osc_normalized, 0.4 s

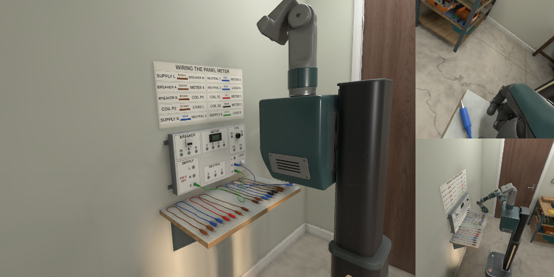R 371 -470 24, 3 -7 -100, -100 5 -4, 19, tips 17 25 106, 16 75 109, 7 44 74, -10 40 66, -21 39 60. Base. Camera -235 580 474, 76 -63 -15, -64 -76 -6

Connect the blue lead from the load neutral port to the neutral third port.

[-0.036, -0.049, 0.050, -0.236, -0.017, -0.589, 0.70, -0.002, 0.002, 0.000, 0.000, -0.007, 0.013, 0.000, 0.001, 0.008, -0.003, 0.004, 0.006, 0.000, 0.000, 0.000, 0.000, 0.000, 0.000]
